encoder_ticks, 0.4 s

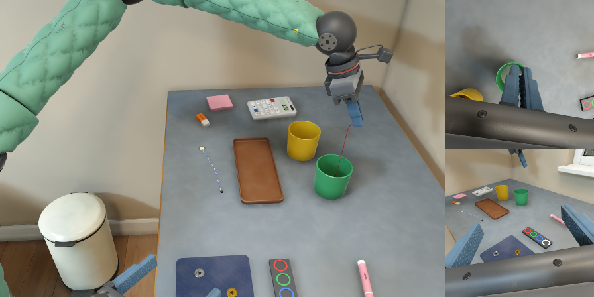R joints 44 25 -27 143 -128 67 9, 570 21 260, 49 86 -13, 86 -47 18, 110. L joints -39 126 38 90 -66 58 7, 876 498 232, 41 -11 -91, -26 -97 0, 5. Torso joints 476. Camera 669 -288 759, -10 77 -63, 99 13 1
2543,2335,1737,3675,596,2806,2154,110,1603,3482,2478,3071,1297,2712,2129,5,476

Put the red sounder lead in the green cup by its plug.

2541,2336,1737,3676,596,2805,2153,110,1597,3510,2423,3108,1245,2667,2324,0,477
